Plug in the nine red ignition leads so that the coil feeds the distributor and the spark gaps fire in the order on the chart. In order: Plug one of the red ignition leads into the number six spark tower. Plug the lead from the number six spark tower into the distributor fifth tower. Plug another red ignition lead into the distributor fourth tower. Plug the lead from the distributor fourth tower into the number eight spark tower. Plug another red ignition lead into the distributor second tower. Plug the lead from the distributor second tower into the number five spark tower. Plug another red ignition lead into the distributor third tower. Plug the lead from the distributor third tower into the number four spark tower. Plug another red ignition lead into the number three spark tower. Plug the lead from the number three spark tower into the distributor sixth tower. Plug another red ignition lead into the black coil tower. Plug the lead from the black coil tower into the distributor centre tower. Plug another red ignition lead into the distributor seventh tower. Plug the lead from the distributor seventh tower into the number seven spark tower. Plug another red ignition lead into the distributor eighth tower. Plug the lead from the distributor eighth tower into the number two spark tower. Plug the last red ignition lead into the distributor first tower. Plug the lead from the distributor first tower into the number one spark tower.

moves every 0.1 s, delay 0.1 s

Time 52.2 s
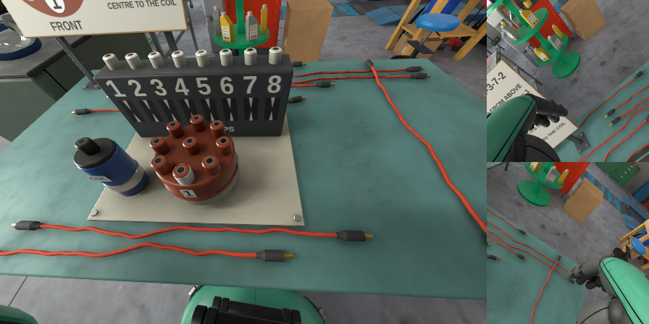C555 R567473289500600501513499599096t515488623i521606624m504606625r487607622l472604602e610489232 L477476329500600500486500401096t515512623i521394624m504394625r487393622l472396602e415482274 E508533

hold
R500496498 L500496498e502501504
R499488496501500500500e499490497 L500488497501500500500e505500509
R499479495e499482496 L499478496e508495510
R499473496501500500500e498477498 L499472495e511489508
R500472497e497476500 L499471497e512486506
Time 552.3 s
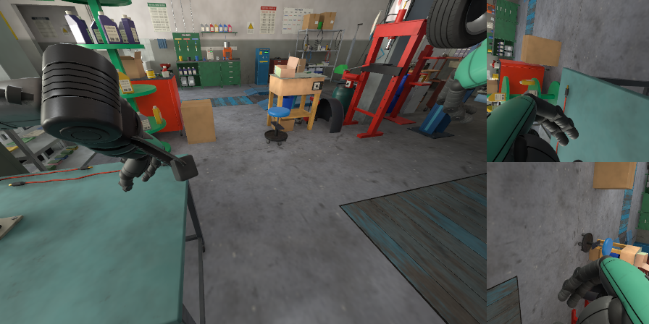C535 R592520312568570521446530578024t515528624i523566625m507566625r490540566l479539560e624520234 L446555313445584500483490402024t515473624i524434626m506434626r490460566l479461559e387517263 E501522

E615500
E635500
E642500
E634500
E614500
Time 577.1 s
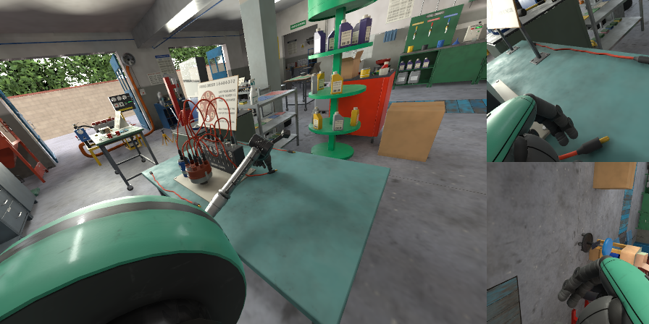C528 R621523195555570454536530588024t515528624i523566625m507566625r490540566l479539560e572522126 L509598409521596518532510406024t515473625i524433625m506434625r490460566l479461560e448588324 E559522

L505510508500502500500
L505510503
L503509501
L501509501
L500508500
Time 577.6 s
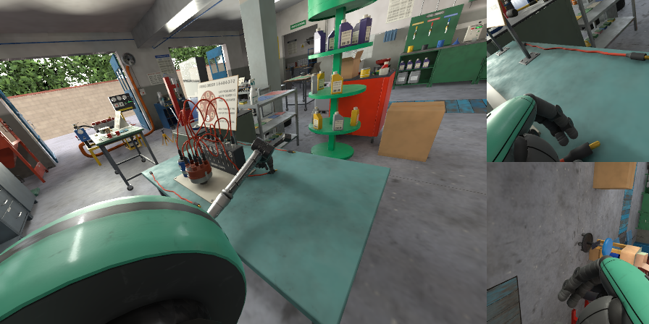C528 R621523195555570454536530588024t515528624i523566625m507566625r490540566l479539560e572522126 L511604413522596517529510405024t515473625i524433625m506434625r490460566l479461560e450588324 E559522

L500506500
L500503500
hold
hold
Lt499497500i500503500m500503500
Lt499494500i500505500m500505500
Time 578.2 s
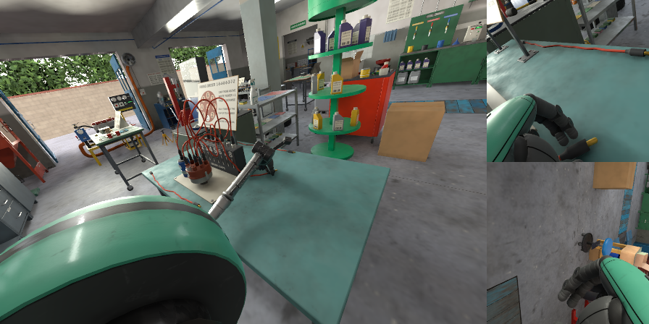C528 R621523195555570454536530588024t515528624i523566625m507566625r490540566l479539560e572522126 L512606413522596517529510405024t516472625i524433625m506434625r490460566l479461560e450589324 E559522

Li500505500m500505500
Lt500495500i500505500m500505500
L500501500t500495500i500505500m500505500
Lt500500499i500505500m500501500
L500502500t500498499i500501499m500502499
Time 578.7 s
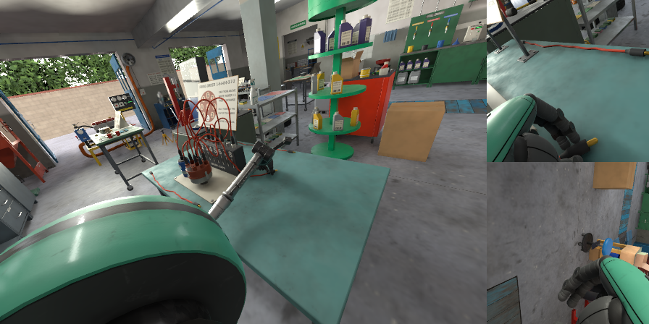C528 R621523195555570454536530588024t515528624i523566625m507566625r490540566l479539560e572522126 L512606413522596517529510405012t515467625i524440626m507440626r490460566l479461560e450589324 E559522

Lt501488496i499504498m499506497r500500498l500500499
L500502500t502479493i498508497m499510496r500500497l500500497
Lt503473490i498512496m499513494
L500502500t502475490r500500497l501500497
L500503501i498512495r500500497l501499497
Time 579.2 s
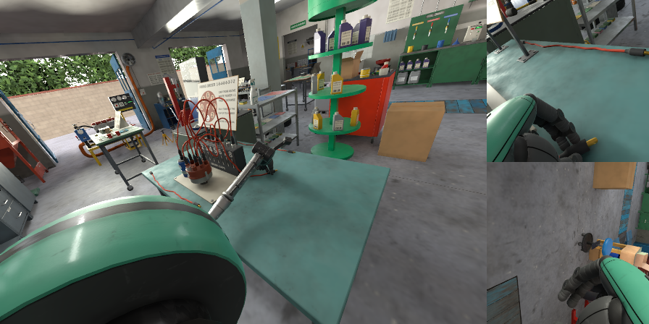C528 R621523195555570454536530588024t515528624i523566625m507566625r490540566l479539560e572522126 L512606413522596517529510405009t516465624i524442625m506441625r490460564l479461557e450589324 E559522

Lr500500497
Lr500500497l500500498
Li498511496r500500497l500500498
hold
Lr500499497l500499498
L501501498500499500500
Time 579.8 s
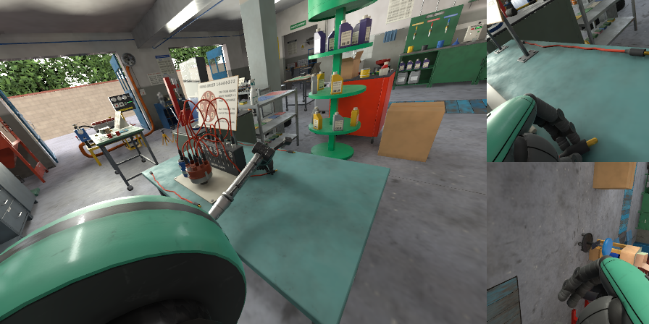C528 R621523195555570454536530588024t515528624i523566625m507566625r490540566l479539560e572522126 L512606413522596517529510405008t515465624i523442625m506441625r491460559l479460553e450589324 E559522

L506492486500493500500
L512483473500486500500i498512495r499499499l500499499
L513483468500484500500
L511490470500485500500
L509495472500486500500i498511496r500498499
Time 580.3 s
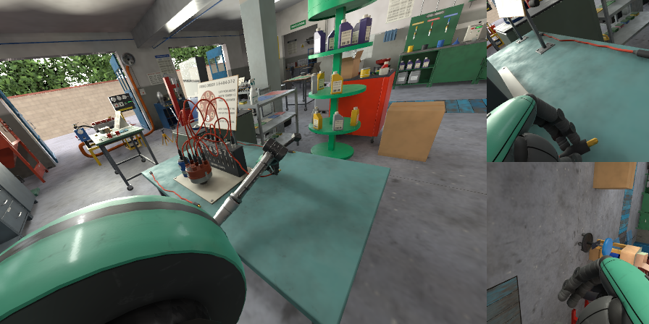C528 R621523195554570454536530588024t515528624i523566625m507566625r490540566l479539560e572522126 L515602402518596521546510412008t515465624i524442625m506441625r490458556l478458551e454591323 E559522

L508497473500486500500
L509497472500486500500
L509497474500486500500
L507498482500487500500
L505501491499487500500
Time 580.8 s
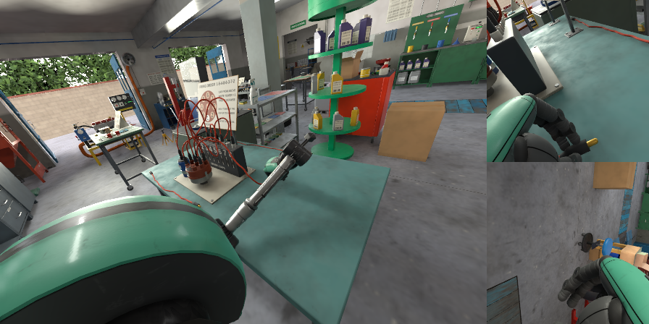C528 R621523195555570454536530588024t515528624i523566625m507566625r490540566l479539560e572522126 L520600389513596525566510426008t515465624i524442625m506441625r490457556l478458551e463594320 E559522

L504502496499486500500e536511484
L504503496500486500500e545515475
L500499501501500500500
L500501502
hold
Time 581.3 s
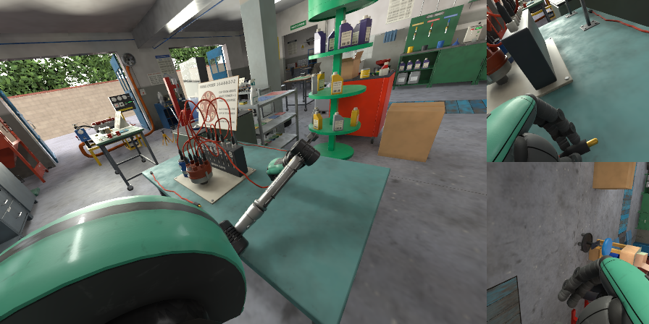C528 R621523195555570454536530588024t515528624i523566625m507566625r490540566l479539560e572522126 L520600388510596527574511434008t515465624i524442625m506441625r490457556l478458551e469595319 E559522

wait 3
L501501502 B499500501
L502501503 B497499501
L504500505 B495499500
L505499506 B493498500
L506499507 B491497500
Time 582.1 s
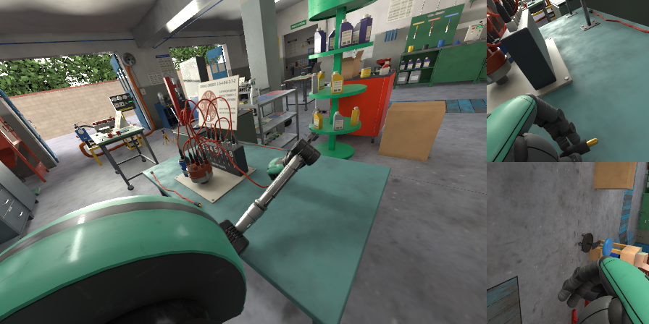C528 R621523195554570454536530588024t515528624i523566625m507566625r490540566l479539560e572522126 L521601389510596526574511434008t515465624i524442625m506441625r490457556l478458551e470595319 E559522

L507499508500500500500 B489497500
L508498509 B487497500
L509499510 B486496501
L509500511 B485496500
L511499511 B485496500
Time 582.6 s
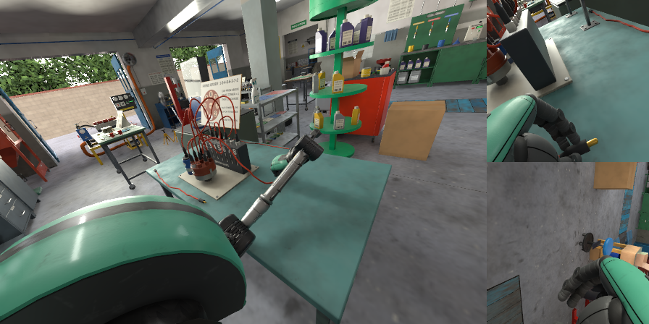C528 R621523195555570454536530588024t515528624i523566625m507566625r490540566l479539560e572522126 L525601393509596526574511434008t515465624i524442625m506441625r490457556l478458551e475593321 E559522

L511500511 B485495500
L510500511 B485495500
L510500511 B485496500
L509499511 B486496500
L508499510 B487496500
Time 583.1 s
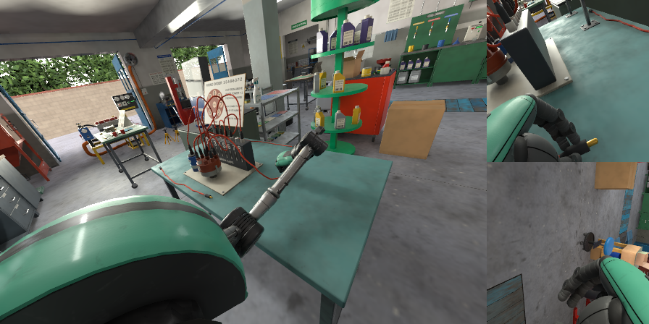C528 R621523195554570454536530588024t515528624i523566625m507566625r490540566l479539560e572522125 L530601399509596526574511434008t515465624i524442625m506441625r490457556l478458551e480589323 E559522

L508500508 B488497500
L507500507 B490498500
L505500506 B493498500
L504500504 B495498500
L503500503 B496499500
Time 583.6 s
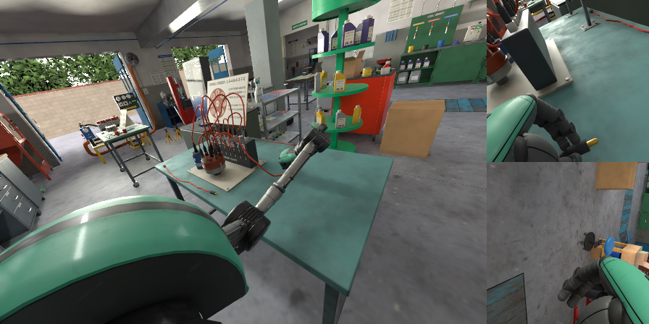C528 R621523195555570454536530588024t515528624i523566625m507566625r490540566l479539560e573522126 L535601404510596526574511434008t515465624i524442625m506441625r490457556l478458551e486586324 E559522

hold
hold
hold
hold
hold
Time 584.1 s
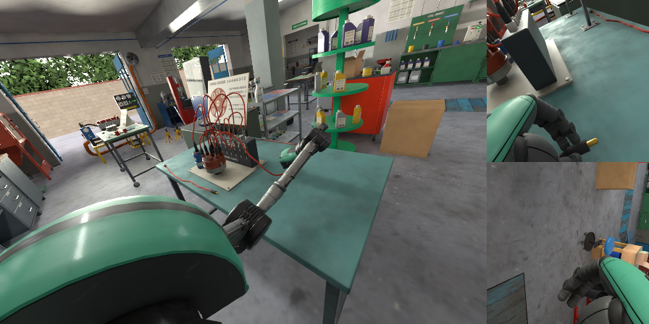C528 R621523195555570454536530588024t515528624i523566625m507566625r490540566l479539560e572522126 L536601404510596526574511434008t515465624i524442625m506441625r490457556l478458551e486585324 E559522

hold
hold
hold
L502502501500493500500
L504504502500487500500
L505505502500484500500
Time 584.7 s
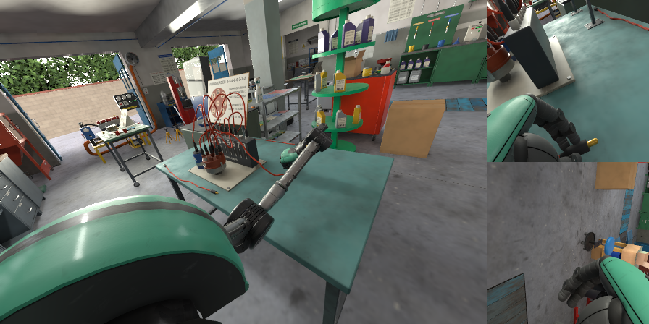C528 R621523195555570454536530588024t515528624i523566625m507566625r490540566l479539560e572522126 L536601405508596527578511439008t515465624i524442625m506441625r490457556l478458551e488584324 E559522

L504505502500483500500
L504505502500483500500
L504505502500485500500
L503506503500489500500
L501506504500493499500
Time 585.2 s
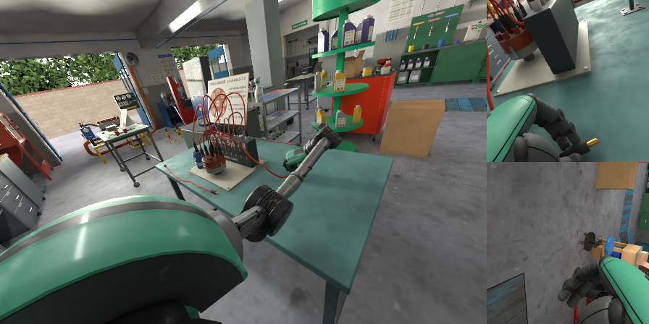C528 R621523195555570454536530588024t515528624i523566625m507566625r490540566l479539560e572522126 L538604406500596528592511463008t515465624i524442625m506441625r490457556l478458551e500575324 E559522

L500504502
hold
hold
hold
hold
L493498502
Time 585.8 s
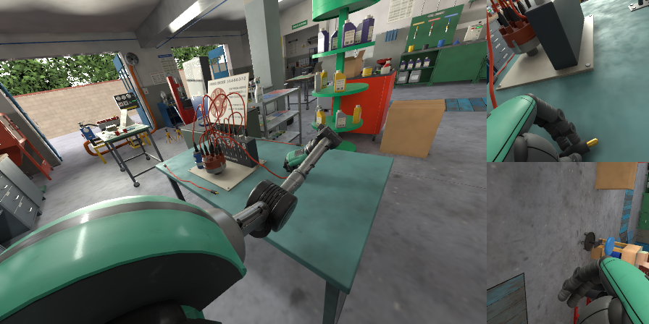C528 R621523195555570454536530588024t515528624i523566625m507566625r490540566l479539560e572522126 L538606407500596528594510467008t515465624i524442625m506441625r490457556l478458551e503572325 E559522

L486497504500499501500
L482499505
L483501505
L489502503
Lt501482494i498509497m500510496
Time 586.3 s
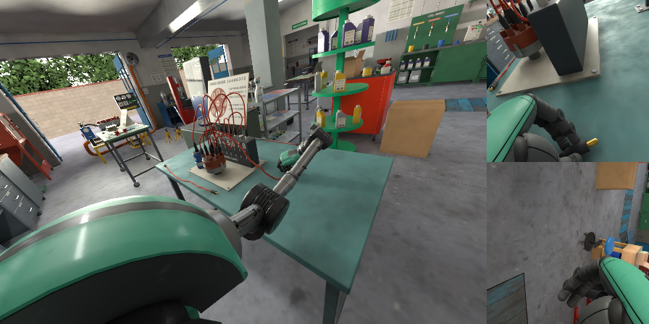C528 R621523195555570454536530588024t515528624i523566625m507566625r490540566l479539560e572522126 L531606409499596528594511468008t515465624i524442625m506441625r490457556l478458551e498575326 E559522

L500500500t500494498i499503499m500503499
Lt500501500i500499500m500499500
Li500498500
Lt501501500i500498500m500498500
Lt501502500i500497500m500498500
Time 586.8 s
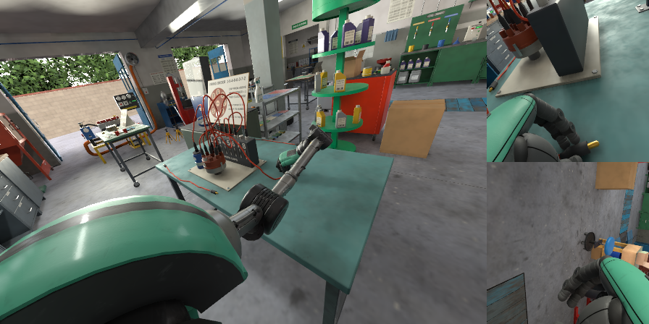C528 R621523195555570454536530588024t515528624i523566625m507566625r490540566l479539560e572522126 L531606409498596528594511468012t515467624i523441625m506439626r490457556l478458551e498575326 E559522

Lt500505499i500494500m500495499r500501501l500501501
Lt500506500m500495499r500501502l501502503
Lr500502506l500502505
Lt500502500i500498500m500499500r500501504
Lr500501507
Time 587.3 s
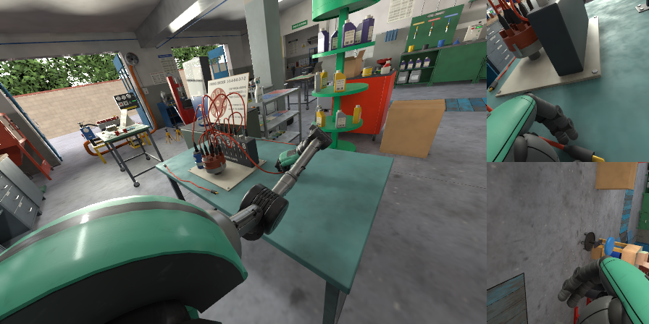C528 R621523195555570454536530588024t515528624i523566625m507566625r490540566l479539560e572522126 L531606409498596528594511468025t515473624i523435625m507433625r490459560l478461555e498575326 E559522

Lt500499500r500501505l501500502
Lr500501503
Lr500500502l500500502
Ll500500502
hold
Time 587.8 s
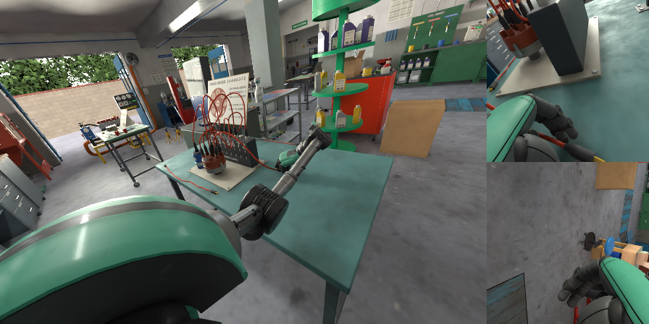C528 R621523195555570454536530588024t515528624i523566625m507566625r490540566l479539560e572522126 L531606409498596528594511468024t515473624i523434625m507433625r490460565l479461557e498575326 E559522

L500498500500501500500
L499486500502505499500l500500501
L498474500503509497500
L496466502504517496500
L495464502506524495500
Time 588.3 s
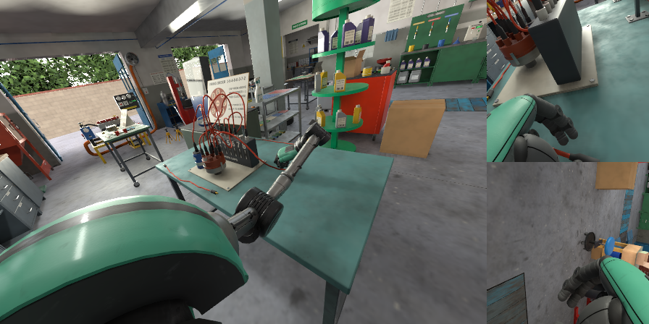C528 R621523195554570454536530588024t515528624i523566625m507566625r490540566l479539560e572522126 L531599409504595530591509459024t515473624i523434625m507433625r490459566l478461559e494578326 E559522

L492465500506527496500
L490467496506528498500e459513503
L489469491505528500500e458510503
L488469487505528501500
L487469484505528502500
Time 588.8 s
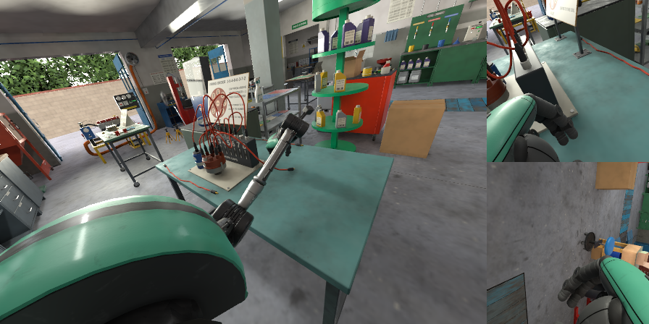C528 R621523195554570454536530588024t515528624i523566625m507566625r490540566l479539560e572522126 L527581407524591533561512421024t515473624i523434625m507433625r490459566l478461560e475585328 E559522

L486468482505528503500
L485468479505528504500
L485467476505528505500
L485467473505527506500
L484467471506527506500
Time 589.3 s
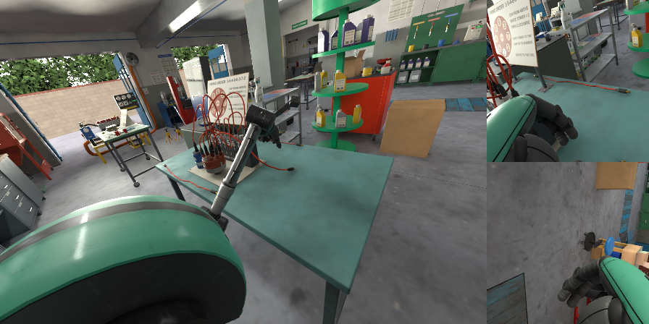C528 R621522195554570454536530588024t515528624i523566625m507566625r490540566l479539560e572522126 L519564396533590527513524404024t515473624i523434625m507433625r490459566l478461560e457587327 E559522

L484468470507527506500
L484467469507526507500
L484467467508525508500
L484467465509525508500
L484467464510525509500e491487507
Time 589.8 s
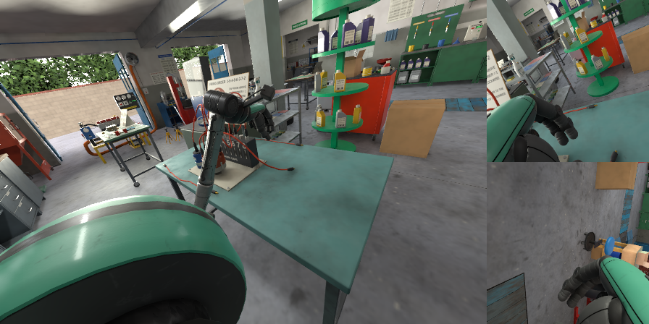C528 R621522195554570454536530588024t515528624i523566625m507566625r490540566l479539560e572522126 L511546379533591525464537414024t515473624i523434625m507433625r490459566l478461560e450585327 E559522

L484467463511525509500e481479509
L483467462511524510500e474473509
L483466460512522510500e474470509
L484464460514521511500e479466510
L486465463515519511500
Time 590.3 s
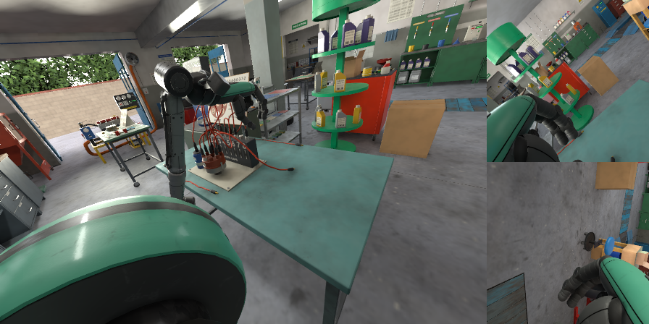C528 R621523195555570454536530588024t515528624i523566625m507566625r490540566l479539560e572522126 L502529359529590533426543448024t515473624i523434625m507433625r490459566l478461560e440574331 E559522

L490470475512514509500
L495477488508508506500
L498487497503504503500
hold
L499499501
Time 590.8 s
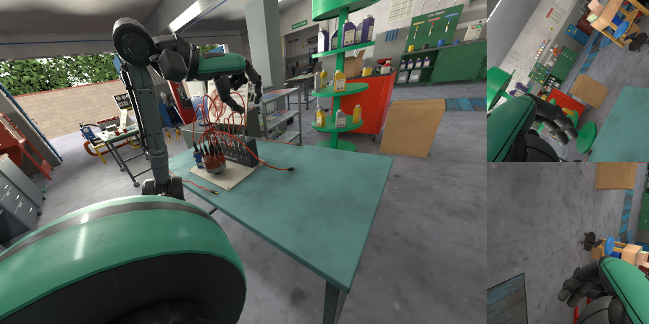C528 R621522195555570454536530588024t515528624i523566625m507566625r490540566l479539560e572522126 L499517350525587543413540470024t515473624i523434625m507433625r490459566l478461560e435561335 E559522

hold
hold
B500502501
B500507502
B500512503
